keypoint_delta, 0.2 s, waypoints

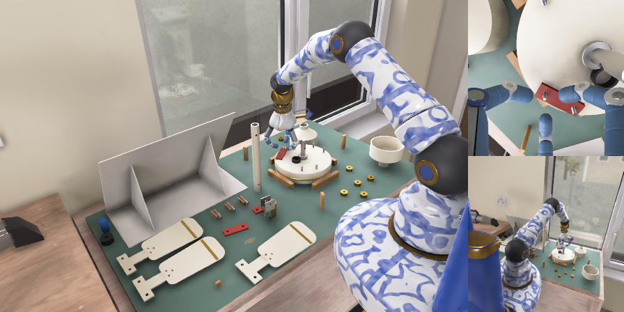R 128 637 1090, 2 100 9, -42 9 -90, 36, tips 0 -26 132, 23 13 133, -23 13 133. Base. Camera 733, -4 52 85, 100 8 0

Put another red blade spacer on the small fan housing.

R497472490504501500490500497t500500500i500500500m500500500 B500500500
